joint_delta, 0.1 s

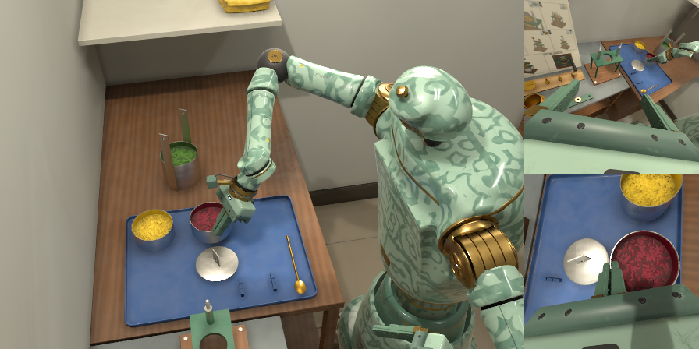R joints 119 36 -118 114 -138 64 60, 573 -125 60, 53 14 -84, 26 -97 -1, 2. L joints 3 66 63 121 -102 111 -45, 390 403 305, 62 -56 -55, -62 -78 8, 110. Torso joints 226. Base. Camera 623 749 1112, -13 -70 -70, -98 20 -2

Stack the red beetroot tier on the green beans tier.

R550505510508555519470498 L501502502499501502500500 T499
